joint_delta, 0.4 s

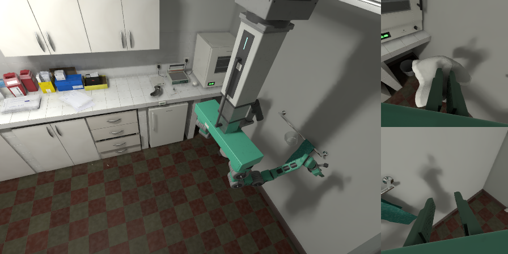R joints 20 10 64 60 20 -94 -144, 634 -504 350, 71 -42 -56, -51 -86 0, 39. L joints 20 22 63 58 137 105 -27, 625 504 440, 72 43 -55, 52 -86 0, 9. Torso joints 407. Base. Camera -726 -640 1512, 39 58 -72, 89 -45 12

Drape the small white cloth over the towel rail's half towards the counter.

R499500500500499499501500 L502499500502505499498496 B501516356
